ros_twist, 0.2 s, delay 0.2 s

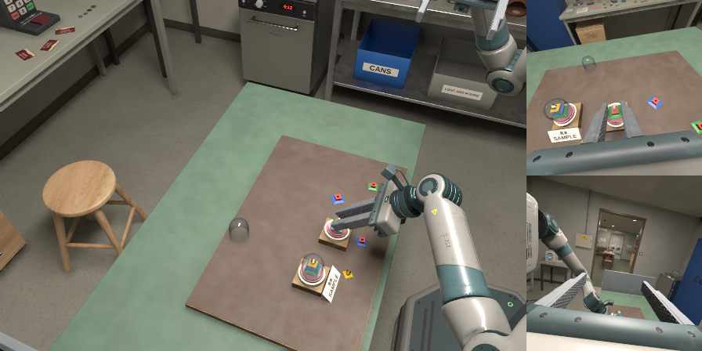R 429 -122 510, 13 99 -7, 99 -12 4, 128. L 561 110 92, 71 -4 -70, -6 -100 0, 28. Camera 517 749 947, 24 -62 -74, -94 -33 -2

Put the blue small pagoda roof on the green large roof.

right_twist: {linear: {x: 0.000, y: 0.000, z: 0.000}, angular: {x: 0.00, y: 0.00, z: 0.00}}
right_gripper: {position: 0.128}
left_twist: {linear: {x: -0.150, y: -0.011, z: -0.102}, angular: {x: -0.01, y: 0.15, z: 0.38}}
left_gripper: {position: 0.040}
